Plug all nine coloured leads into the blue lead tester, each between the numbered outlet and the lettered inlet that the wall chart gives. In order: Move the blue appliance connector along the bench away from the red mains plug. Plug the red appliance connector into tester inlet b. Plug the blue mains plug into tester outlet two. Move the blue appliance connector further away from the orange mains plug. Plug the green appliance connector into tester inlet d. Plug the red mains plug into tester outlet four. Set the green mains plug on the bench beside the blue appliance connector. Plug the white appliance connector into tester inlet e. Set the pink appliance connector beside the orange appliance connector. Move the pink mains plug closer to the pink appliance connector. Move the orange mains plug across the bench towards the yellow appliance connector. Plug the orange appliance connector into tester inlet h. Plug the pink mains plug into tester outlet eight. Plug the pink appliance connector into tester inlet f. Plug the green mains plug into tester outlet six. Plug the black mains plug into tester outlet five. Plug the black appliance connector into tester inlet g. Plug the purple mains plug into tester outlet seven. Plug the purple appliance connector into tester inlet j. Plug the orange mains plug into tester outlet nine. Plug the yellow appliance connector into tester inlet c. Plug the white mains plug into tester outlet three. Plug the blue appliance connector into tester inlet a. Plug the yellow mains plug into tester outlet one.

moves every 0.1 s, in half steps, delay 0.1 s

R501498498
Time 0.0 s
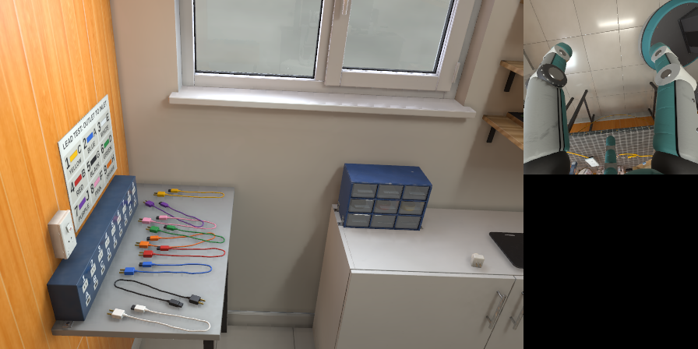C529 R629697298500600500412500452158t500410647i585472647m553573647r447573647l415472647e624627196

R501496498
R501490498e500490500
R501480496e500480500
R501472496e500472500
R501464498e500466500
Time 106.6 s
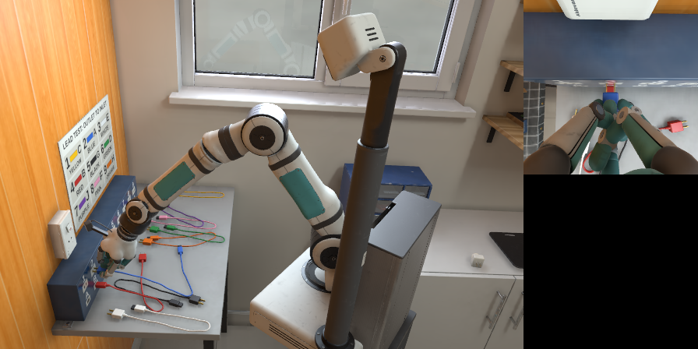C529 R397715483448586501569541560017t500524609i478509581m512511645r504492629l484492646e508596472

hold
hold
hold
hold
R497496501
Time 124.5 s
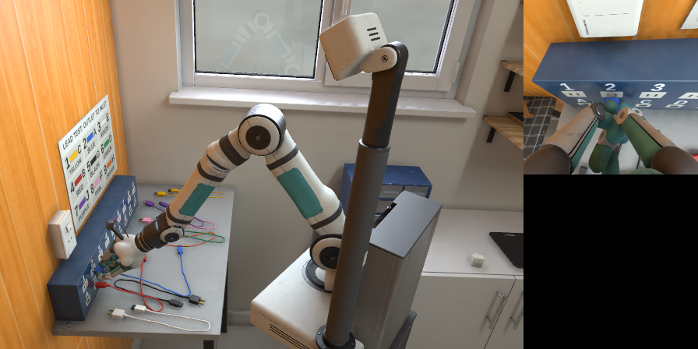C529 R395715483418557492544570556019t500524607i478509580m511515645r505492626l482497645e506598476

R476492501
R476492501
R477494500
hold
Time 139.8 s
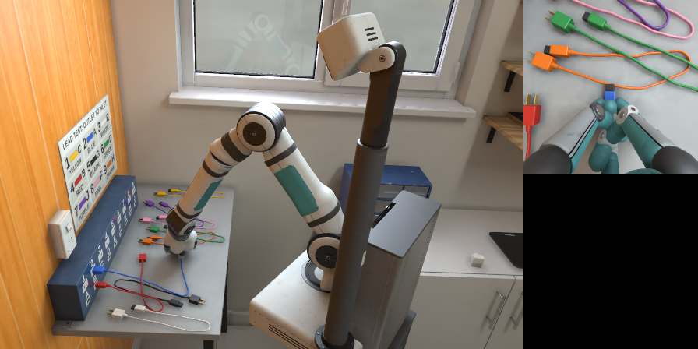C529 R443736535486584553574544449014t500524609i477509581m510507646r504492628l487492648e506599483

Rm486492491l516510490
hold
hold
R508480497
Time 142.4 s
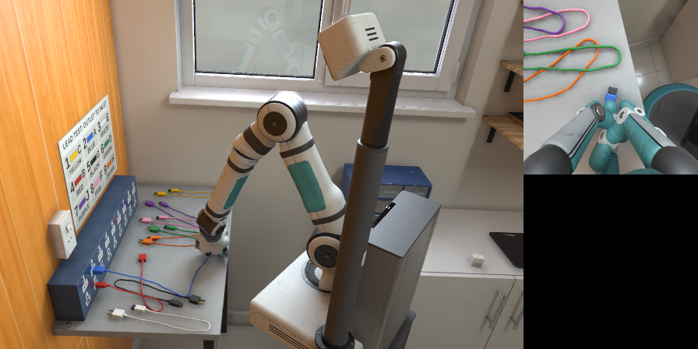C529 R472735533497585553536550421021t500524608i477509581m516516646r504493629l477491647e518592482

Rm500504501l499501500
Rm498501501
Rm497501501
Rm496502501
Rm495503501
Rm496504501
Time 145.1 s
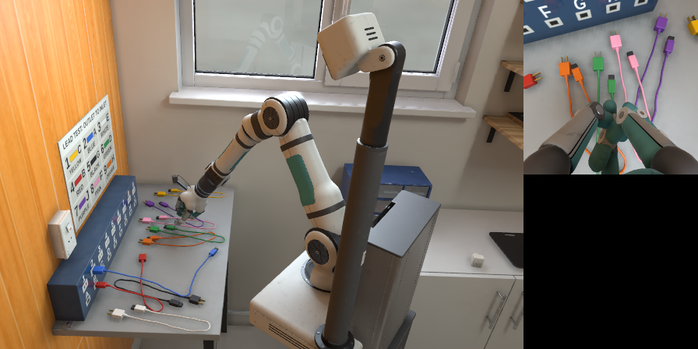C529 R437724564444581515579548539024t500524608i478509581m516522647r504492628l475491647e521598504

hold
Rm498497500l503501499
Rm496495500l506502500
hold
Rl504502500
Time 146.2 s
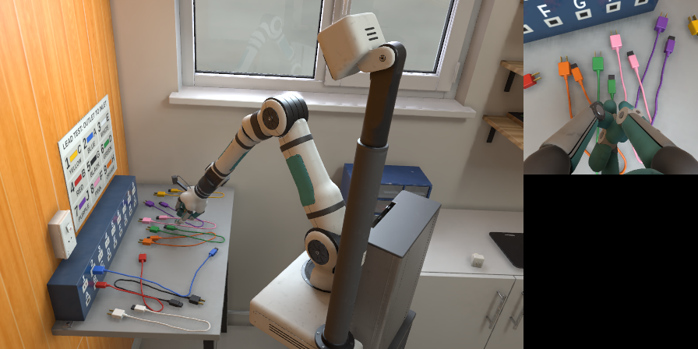C529 R437724564443581515579548539020t500524608i478509581m512517646r504492628l481494647e521599504

R477516508500498500500
R468528511500496500500
R466534510502496501500
R477534508502496501500
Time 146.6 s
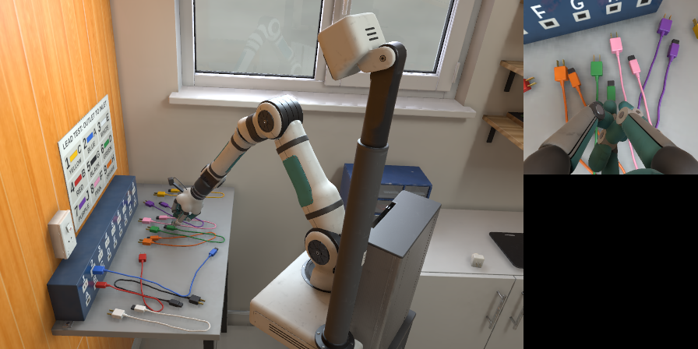C529 R433727566443581514578548540020t500524609i477509581m512517646r504492628l481494647e517602507

R490532505
R499524502
R502514501
hold
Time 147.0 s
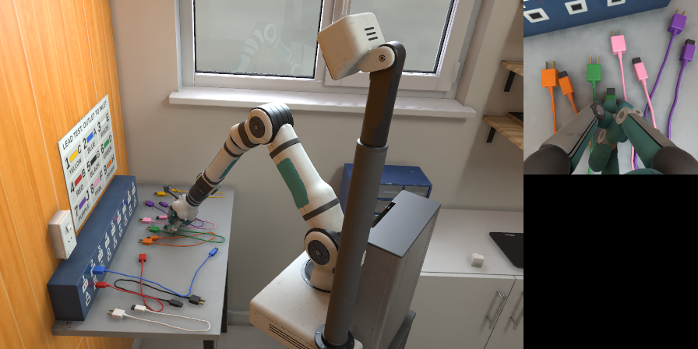C529 R429735567443581514578547542020t500524608i478509581m512517646r504492628l481494647e512608511

R502500501
hold
hold
R503498499m494491499l510503499
Rm488484490l521507487
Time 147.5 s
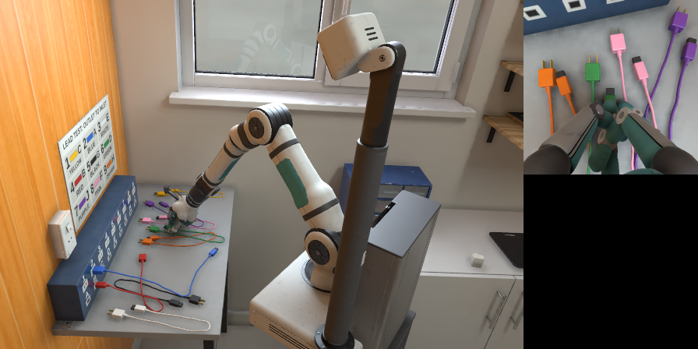C529 R429736567443581514577547542020t500524609i477509581m512517646r504492628l481494647e512608511

Rm487483487l521507487
Rm487483486l520508486
Rm485485487l518511486
Rl518513486
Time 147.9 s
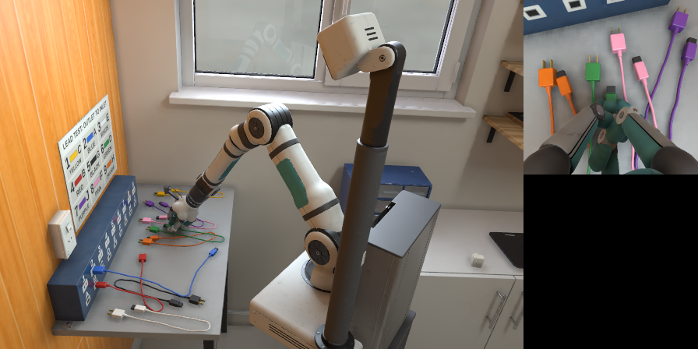C529 R429736567443581514578547542015t500524608i478509581m511509645r504492628l489493644e512608511

hold
Rl517512486
hold
hold
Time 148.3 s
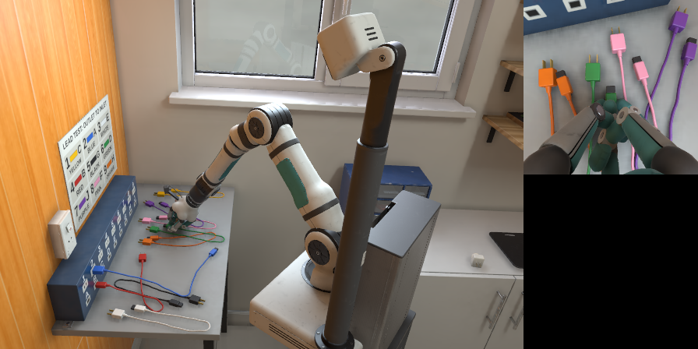C529 R429736567443581514578547542015t500524608i478509581m511509645r504493629l489494644e512608511

R508476497
R516450493
R524424488
R533406481
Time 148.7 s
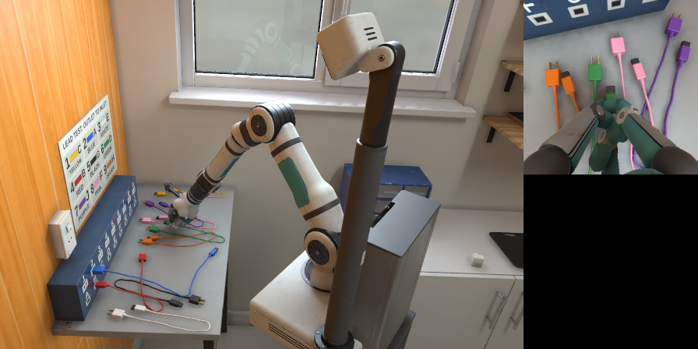C529 R430730567443581514577547542016t500524608i477509581m511509645r504493629l489494644e515605508

R538398474500498500500
R543400467498496499500
R543406456498494499500
R541414445500494500500
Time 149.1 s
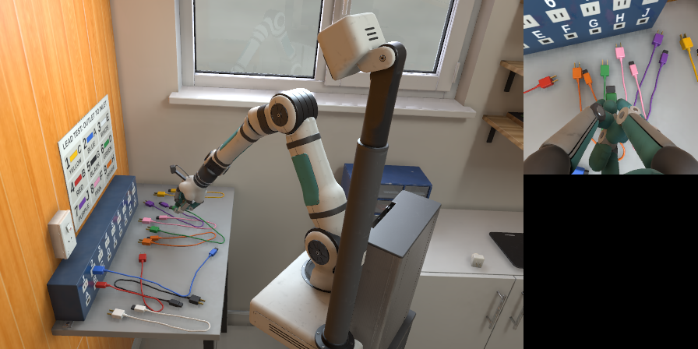C529 R438709561443581513577548543015t500524607i478509581m511509645r504493629l489494644e527592497

R533426427501494498500
R520440409499494497500
R505462399498494499500
R490484393498494499500
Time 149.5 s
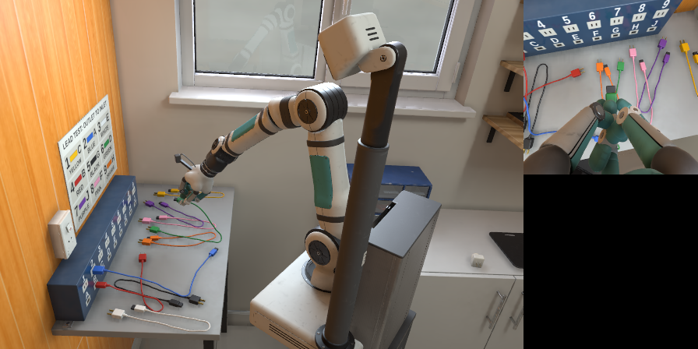C529 R444693545443581511575547546016t500524609i477509581m511509645r504492628l489494644e541584480

R474506396498494499500
R461526401500492500500
R454540409500492500500
R448546420500494500500
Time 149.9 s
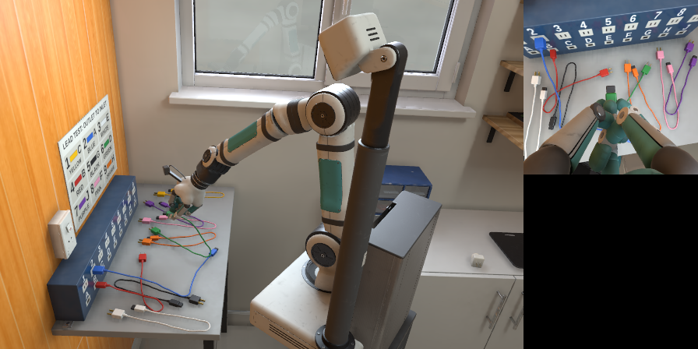C529 R439694522442581509573547550015t500524608i477509581m511509645r504493629l489494644e544583473

R437548441498494499500
R427550467498494499500
R416546502500494500500
R411544525500494500500
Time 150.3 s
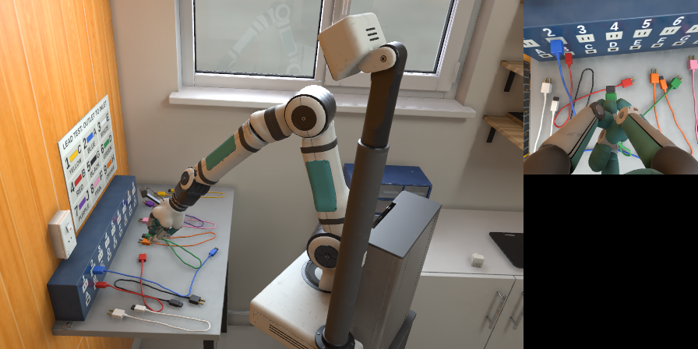C529 R424705509443582506571546553016t500524609i477509581m511509645r504492628l489494644e531586477

R422558530500494500500
R441572524
R462570515501498503500
R478556507501498503500
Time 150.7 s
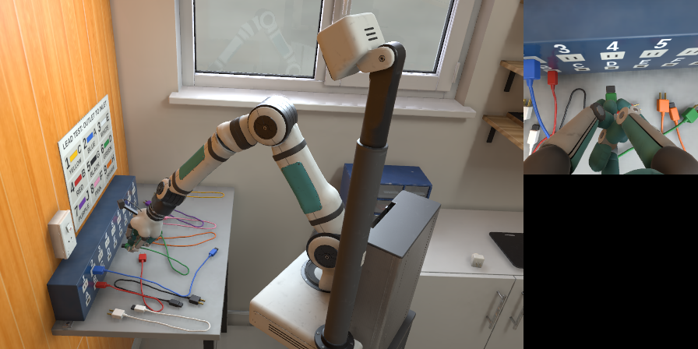C529 R407719514444582504570545556016t500524608i477509581m511509645r504493629l489494644e511596484

R490538503499498502500
R497522503
R499510502
hold
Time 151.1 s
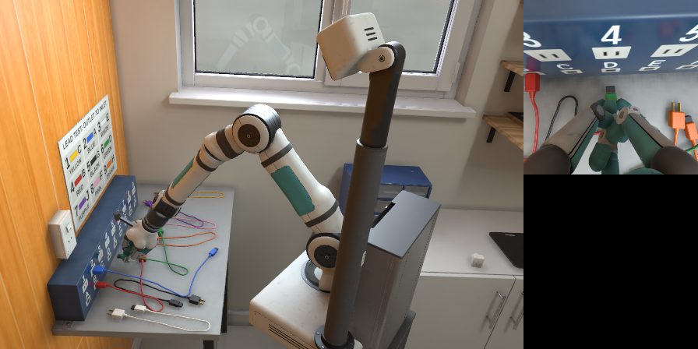C529 R403729515443582503569546557015t500524608i478509581m511509645r504493629l489494644e503602487

hold
R504496501
R501496503502500501500
R493498502505500498500
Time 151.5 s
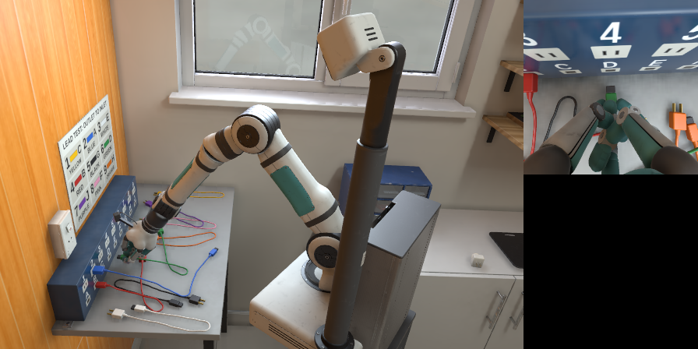C529 R403729515443582503569546557016t500524609i477509581m511509645r504492629l489494644e503603487

R485498501510500497500
R483496500510500497500
R486496499507500498500
R489498500504500500500
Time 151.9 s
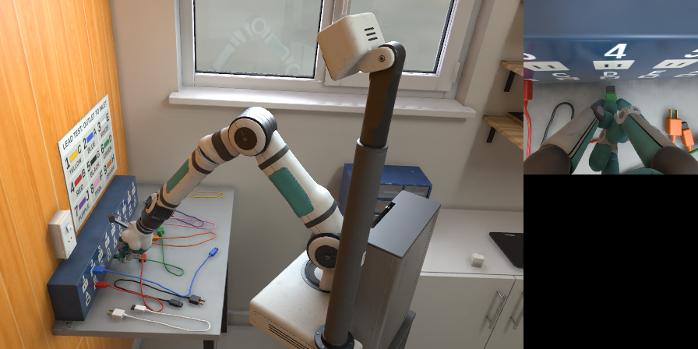C529 R399729515445583508570541559015t500524608i478509581m511509645r504493629l489494644e501604486

R491498501
R491498501
R492498499
R494498500
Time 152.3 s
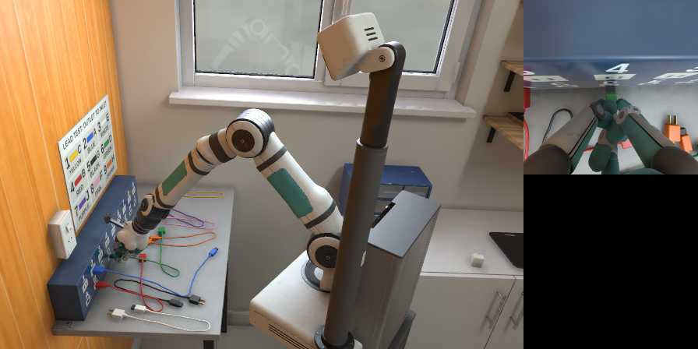C529 R397729515445583509570540560016t500524609i477509581m511509645r504492628l489494644e500605486

R494496500
R496496500
hold
hold
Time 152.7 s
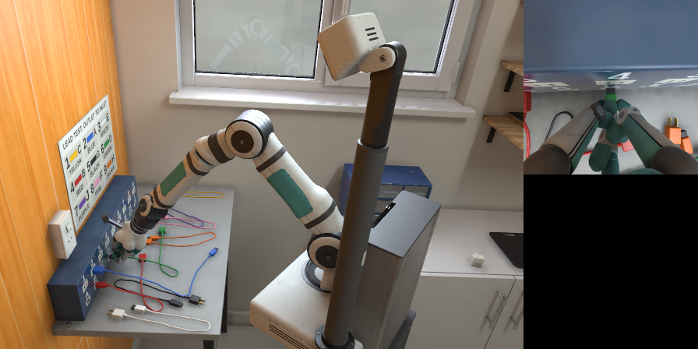C529 R396729515445583509570540560015t500524608i477509581m511510645r504493629l489495644e499605486

hold
hold
R495498502
R491498501
R487498501
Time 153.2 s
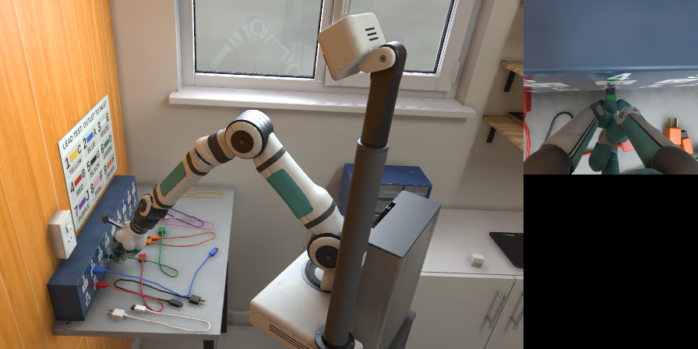C529 R395729515445583509570540560015t500524608i478509581m510511645r504493629l488495644e499606486

R487500501
R491498501
hold
hold
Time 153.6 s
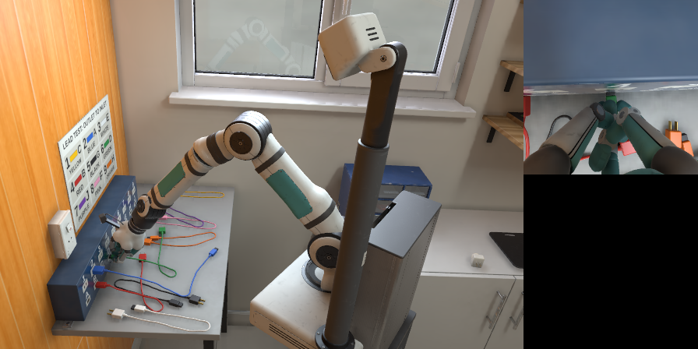C529 R394729515445583509570540560016t500524608i477509581m510512645r504493629l488497644e498606486

hold
Rm506508500l490497500
hold
Rm507508499l490496499
Rm505507500l490495499
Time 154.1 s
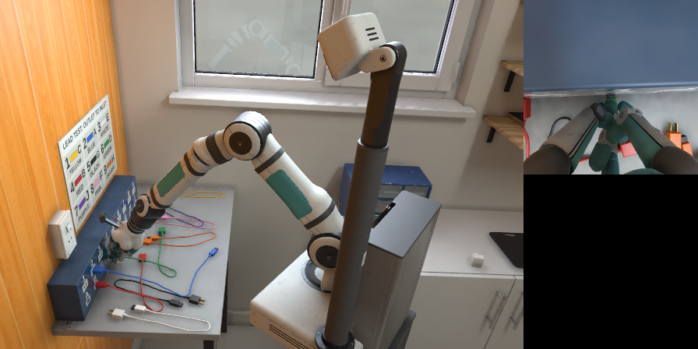C529 R393729515445583509570540560020t500524608i477509581m513517645r504493629l482496643e498607486

Rm501502501l495497502
Rm499499502l499498504
hold
Rm498498501
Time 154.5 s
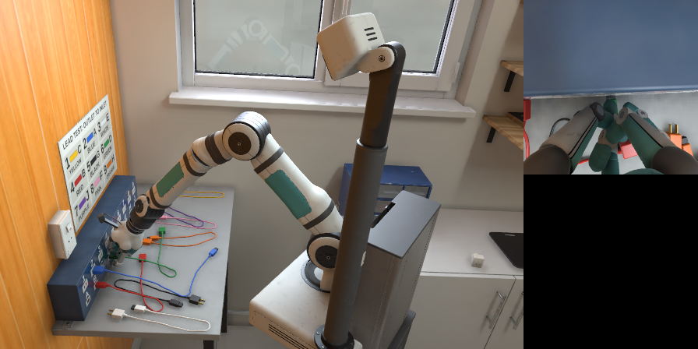C529 R393729515445583509570540560024t500524609i477509581m516522646r504492628l474492645e498607486

Rl502501501
hold
hold
hold
R516502502496498500500
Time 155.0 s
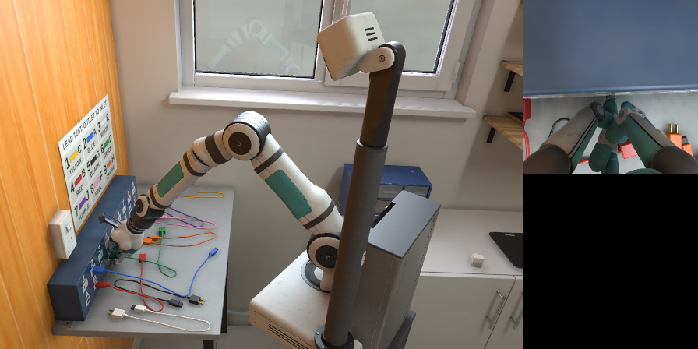C529 R393729515445583509570540560022t500524608i478509581m515520647r504492628l477493647e498607486

R529506503490496498500
R533506504488494498500
R531510503490494498500
R521506502494496500500
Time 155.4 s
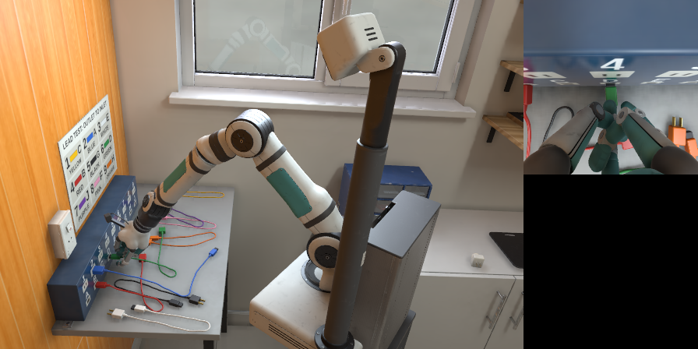C529 R398731515446584502568543559022t500524609i477509581m514520647r504492628l477493647e499606488

hold
hold
hold
hold
hold
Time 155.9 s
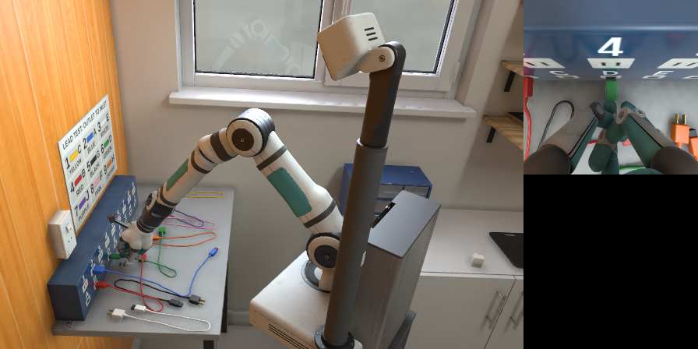C529 R400731515446584500568544559022t500524608i478509581m514520647r504492628l477493647e500606489

R504498501
hold
R504498501
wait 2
Rm494492500l510503500
Rm490486494l517505494
Rm487482488l521507488
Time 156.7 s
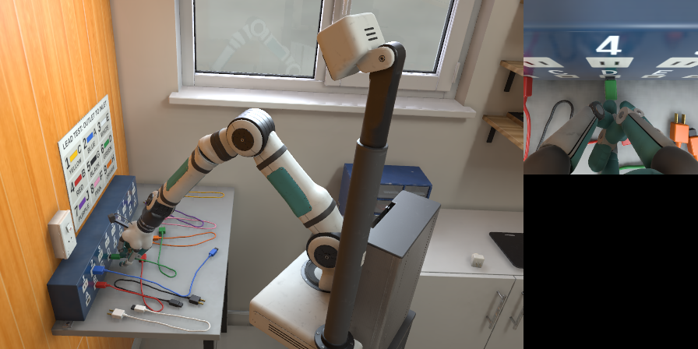C529 R400731515446584500568544559019t500524609i478509581m512516647r504492628l481494647e500606489

Rm487483487l520506487
Rm488484485l519506485
Rm488485485l518507485
Rm487485485l518508485
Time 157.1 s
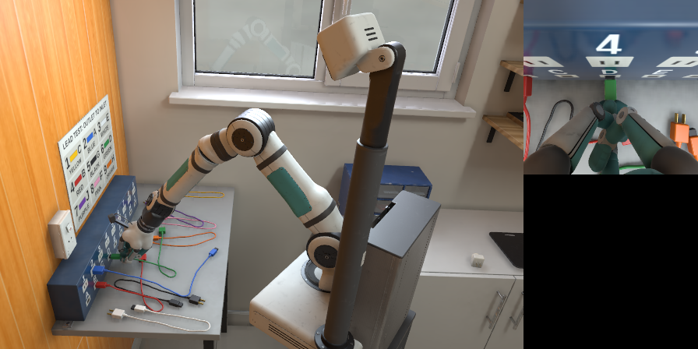C529 R400732515446584500568544559011t500524609i477509581m506505641r504492628l493496641e500606489

Rm487486484l517509484
hold
Rl517509485
Rm486487484
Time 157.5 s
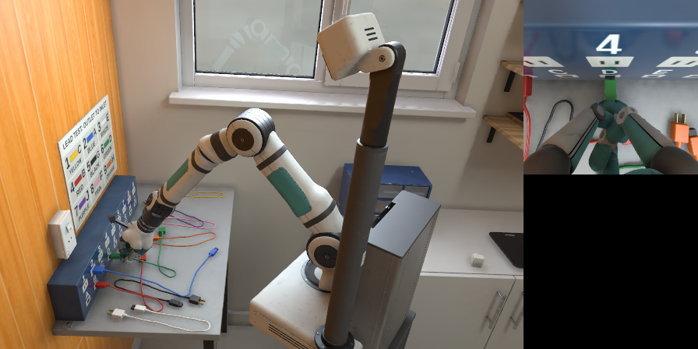C529 R400732515446584500568544559011t500524608i477509581m507505640r504492628l494496640e500606489

Rm485487484
R500498500
R496496500
R489496500
R483496500
R478494500
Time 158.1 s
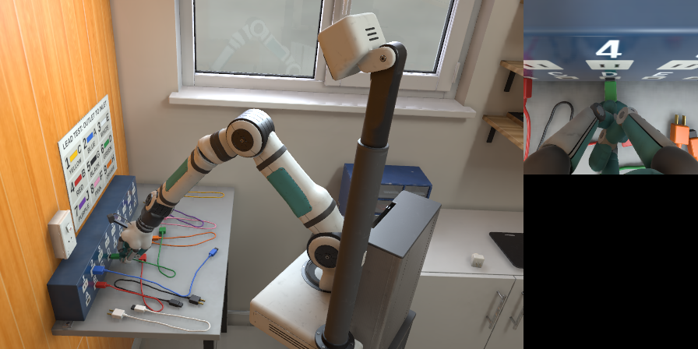C529 R399732515446584500568544559011t500524607i478509581m505507640r504493629l493498640e500606489

R476492501
R474492501
R474494501
R471492502
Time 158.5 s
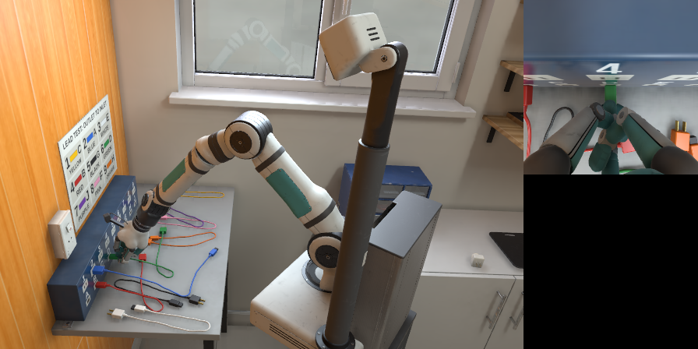C529 R396731515446584499568544559013t500524609i477509581m502511640r504493629l490502640e498607489

R467494502
R463494501
R465496501
hold
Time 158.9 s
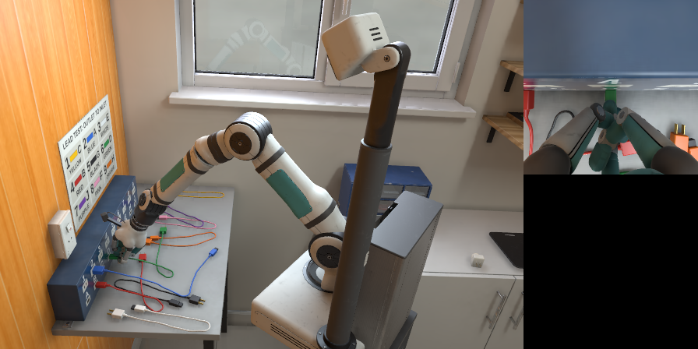C529 R395730515447585499568543559016t500524608i478509581m498516640r504493629l486507639e497608489

hold
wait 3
R473498503
R484500502
R497502503
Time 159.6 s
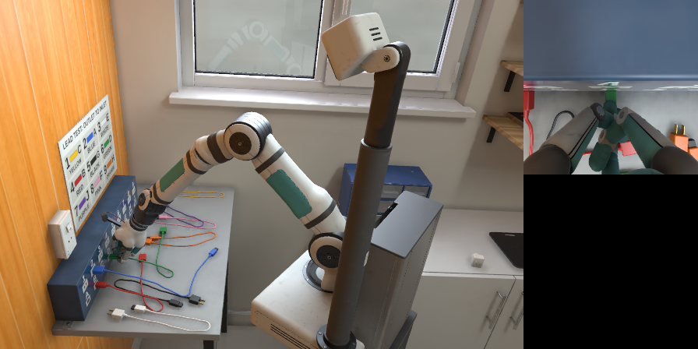C529 R395730515447585499568543559016t500524607i478509581m498516640r504493629l486507639e497608489

R507502503
R513500501
R508498501
R504496501
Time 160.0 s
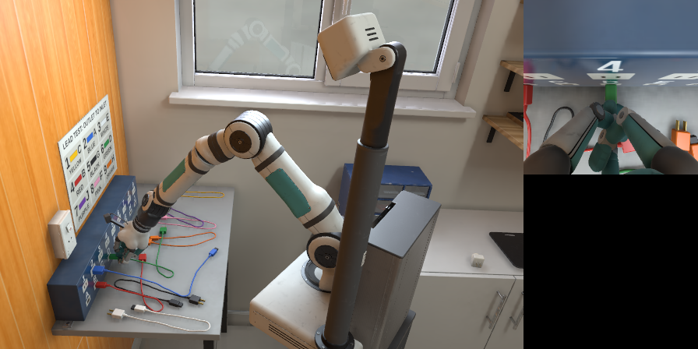C529 R397732515446584500568544559012t500524609i477509581m504509640r504492628l491500639e499607489

Rm487484484
hold
hold
hold
R502498501
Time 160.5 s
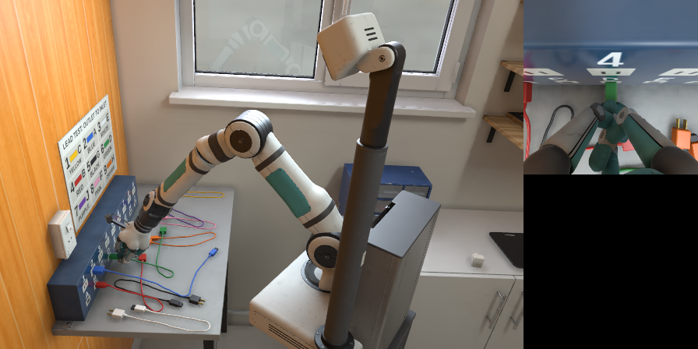C529 R398732515446584500568544559012t500524608i477509581m505508640r504492628l492499639e499607489

hold
hold
R502496501
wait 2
Rm503504505l496498505
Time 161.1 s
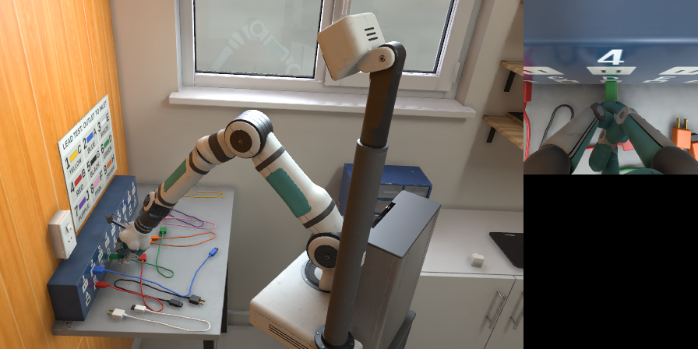C529 R398732515446584500568544559012t500524608i478509581m505507640r504492628l493498639e499607489

Rm509513507l484494507
Rm509512506
hold
hold
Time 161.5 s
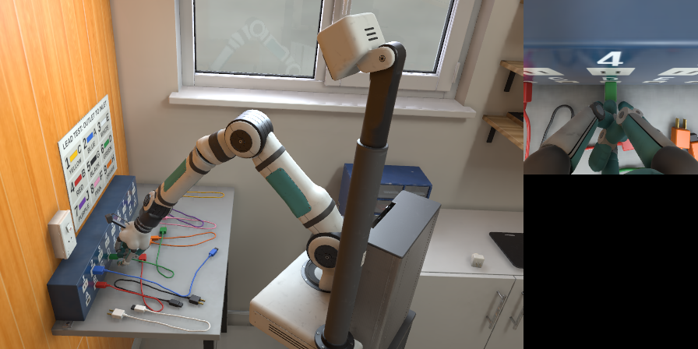C529 R398732515446584500568544559020t500524608i478509581m513518646r504493629l480493646e499607489

hold
hold
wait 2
R513482501
R522468500499504502500
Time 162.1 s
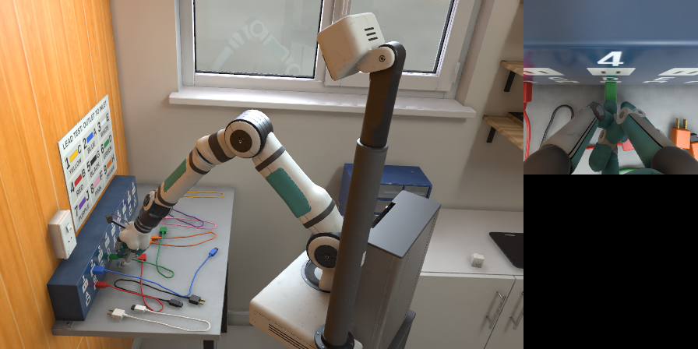C529 R398731515446584500568544559022t500524608i477509581m514520647r504493629l477492646e499607489

R524466499498524506500
R522474498498544510500
R518486498500544511500
R515494499500534506500
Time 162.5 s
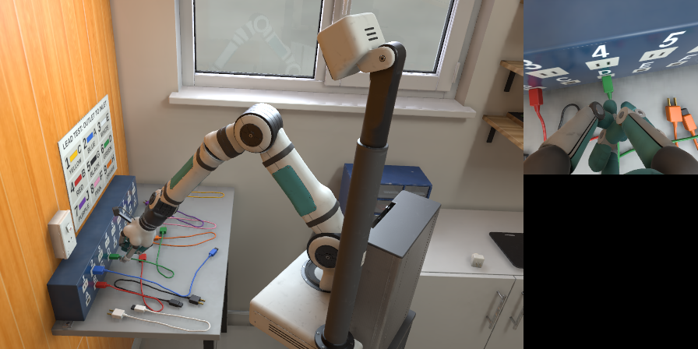C529 R402725515442581511576548543022t500524609i477509581m514520647r504492628l477492646e505601485

R513498501500528504500
R513498501501526503500
R511496498502530501500
R513494499500542500500
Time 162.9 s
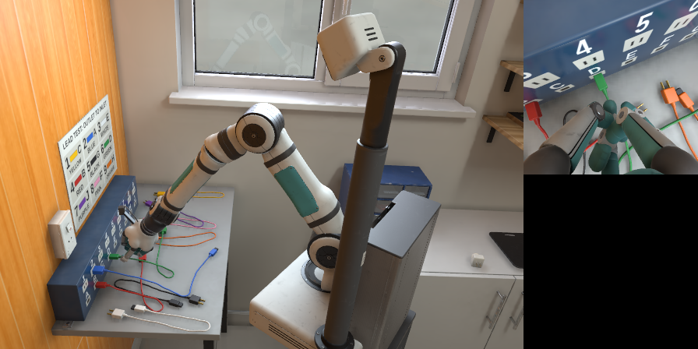C529 R405725515444579524582551526022t500524608i478509581m514520647r504492628l477492646e506599481

R520496499499554497500
R520494499498562495500
R520494499496566494500
R522494500490566492500
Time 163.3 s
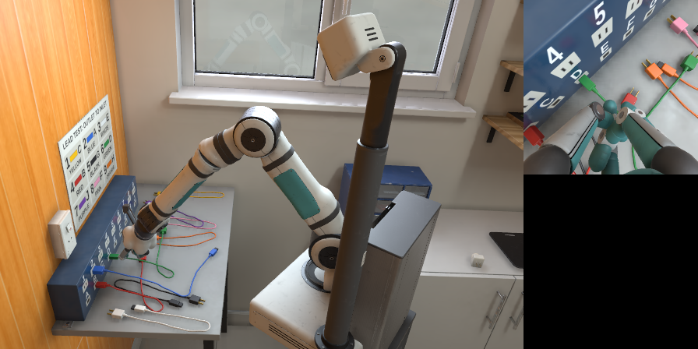C529 R408724516460581544587548489022t500524609i477509581m514520647r504492628l477492646e504600476

R523494500487560490500
R526494499488542491500
R526492499493522495500
R519494501
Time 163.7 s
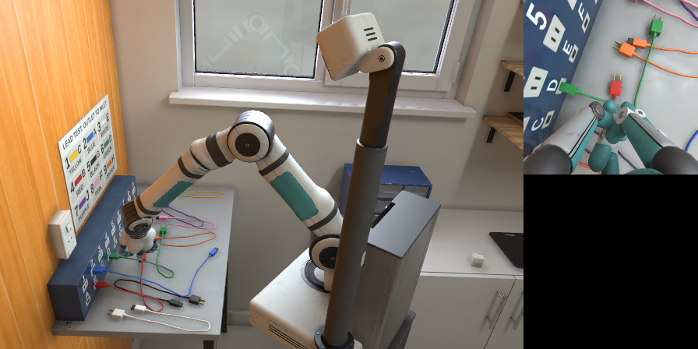C529 R414723516483586548579541453022t500524609i478509581m514520647r504492628l477492646e501602474

R508496501
hold
hold
hold
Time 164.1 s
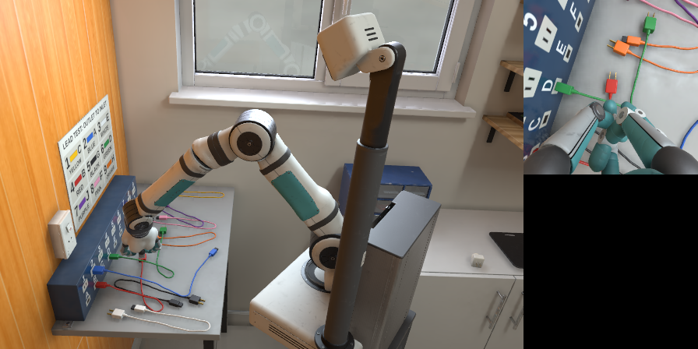C529 R415723516484587547578540452022t500524609i477509581m514520647r504492628l477492646e502601474

hold
R500508511
R496520520500502500500
R495532528
R495540530
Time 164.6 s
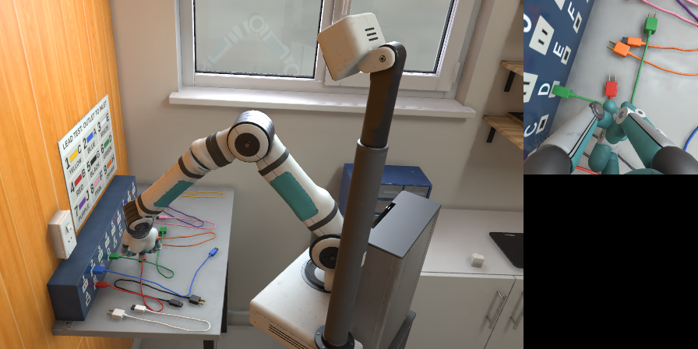C529 R415725518485587547578540451022t500524609i477509581m514520647r504492628l477492646e500603475

R498538523
R499530514
R501522509
R502516505
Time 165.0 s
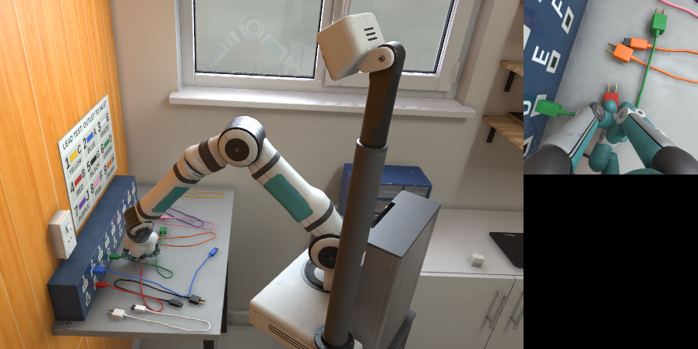C529 R413733523485587547577540451022t500524608i478509581m514520647r504492628l476491646e495608478

R503510503500502500500
hold
hold
hold
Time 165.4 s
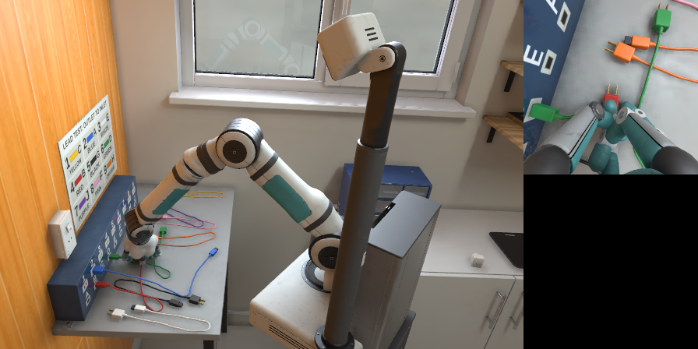C529 R413735523484587547577541451022t500524609i477509581m514520647r504492628l477491646e494609479

Rm494491500l510505500
Rm488483490l519508491
Rm487482488l520508489
R504498501m486483487l520509487
Rm484486487l518512487
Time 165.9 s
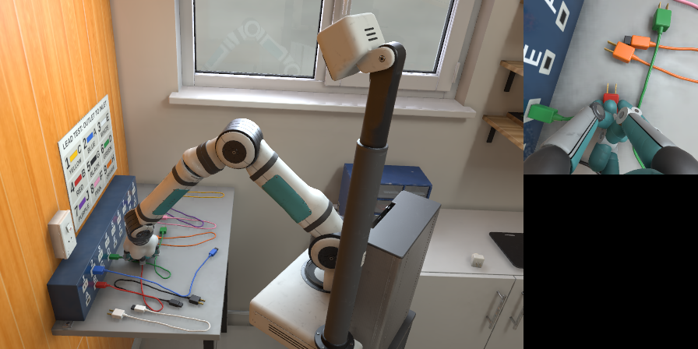C529 R413736523485587547577541451017t500524608i478509581m512512645r504492628l484492645e494609479

Rm483487487l518513487
hold
Rm483487486l518512487
hold
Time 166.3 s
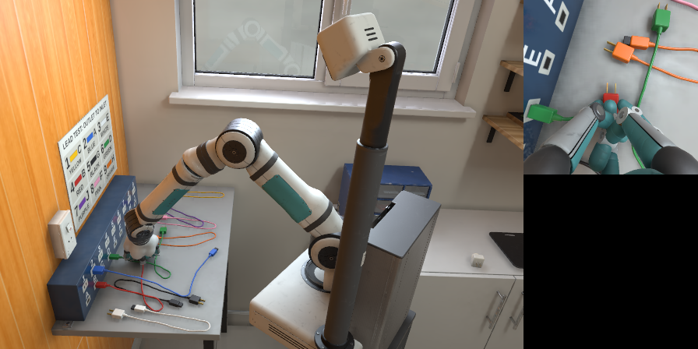C529 R413735523485587547577541451017t500524608i478509581m512512645r504493629l484492645e494609479

hold
R502488516
R500474534502498501500
R501456552503494503500
